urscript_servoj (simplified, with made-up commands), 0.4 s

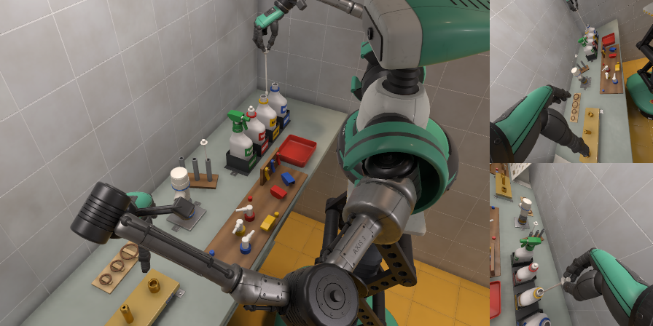R joints 95 98 -77 97 111 -73 -30, 403 -478 1223, 3 2 -100, 87 50 3, 4, tips 15 35 124, 24 54 126, 6 54 125, -10 42 59, -21 41 53. L joints 71 71 -38 77 110 -103 -57, 439 422 1259, 0 1 -100, -35 94 0, 96, tips 15 12 123, 21 -106 124, 4 -106 125, -13 -107 122, -28 -104 102. Torso joints 390. Base. Camera 156 784 1823, 19 -72 -67, -97 -24 -2
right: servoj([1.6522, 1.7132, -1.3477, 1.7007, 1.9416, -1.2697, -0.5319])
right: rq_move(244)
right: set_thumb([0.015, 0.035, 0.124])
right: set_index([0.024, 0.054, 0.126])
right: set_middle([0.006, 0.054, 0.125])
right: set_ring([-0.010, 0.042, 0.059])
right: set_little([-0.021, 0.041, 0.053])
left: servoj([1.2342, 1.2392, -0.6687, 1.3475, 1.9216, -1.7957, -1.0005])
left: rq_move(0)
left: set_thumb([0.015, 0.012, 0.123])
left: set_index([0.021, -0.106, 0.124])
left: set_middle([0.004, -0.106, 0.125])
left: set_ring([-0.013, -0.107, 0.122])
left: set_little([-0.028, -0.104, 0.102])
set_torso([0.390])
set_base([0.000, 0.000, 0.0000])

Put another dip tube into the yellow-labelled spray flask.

right: servoj([1.6341, 1.7546, -1.3753, 1.7481, 1.9423, -1.1776, -0.5648])
right: rq_move(255)
right: set_thumb([0.017, 0.040, 0.123])
right: set_index([0.023, 0.049, 0.124])
right: set_middle([0.006, 0.053, 0.124])
right: set_ring([-0.010, 0.041, 0.059])
right: set_little([-0.022, 0.041, 0.053])
set_base([0.000, 0.000, 0.0001])
